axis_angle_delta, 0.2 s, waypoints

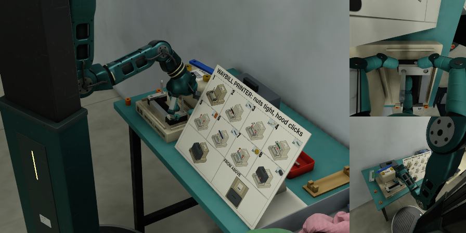R 314 -150 68, -2 -2 -100, -59 81 -1, 40, tips 0 -28 136, 25 14 136, -25 14 137. Base. Camera -841 -956 994, 68 49 -55, 59 -81 0

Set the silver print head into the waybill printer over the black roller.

position: 0.0 0.0 3.2; rotation: 0.17 0.79 0.59 0.1; gripper: 4.1; thumb: 0.0 -0.1 0.1; index: 0.1 0.0 0.0; middle: -0.1 0.0 0.0
